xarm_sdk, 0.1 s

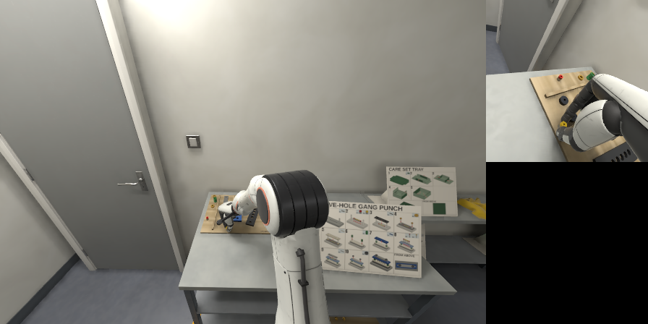R 649 44 37, 0 0 -100, 95 32 0, 0, tips 21 51 177, 23 82 179, 9 62 94, -14 58 83, -31 58 75. Base. Camera 30 132 756, 85 -24 -46, -27 -96 0
arm.set_servo_cartesian([648.8, 44.1, 36.8, 179.9, 0.1, 108.4])
arm.set_gripper_position(0)
arm.move_thumb(21.4, 51.0, 176.6)
arm.move_index(22.5, 81.5, 178.5)
arm.move_middle(9.4, 62.0, 93.8)
arm.move_ring(-13.8, 58.0, 83.0)
arm.move_little(-30.6, 58.0, 75.4)
base.move(0.0, 0.0, 0.0)

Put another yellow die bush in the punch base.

arm.set_servo_cartesian([649.6, 40.8, 57.1, 179.9, 0.2, 108.1])
arm.move_thumb(22.0, 57.6, 174.5)
arm.move_index(23.5, 74.8, 176.3)
arm.move_middle(9.3, 62.4, 92.1)
arm.move_ring(-14.3, 59.1, 81.9)
arm.move_little(-30.3, 58.5, 74.3)
base.move(0.1, -0.1, 0.0)
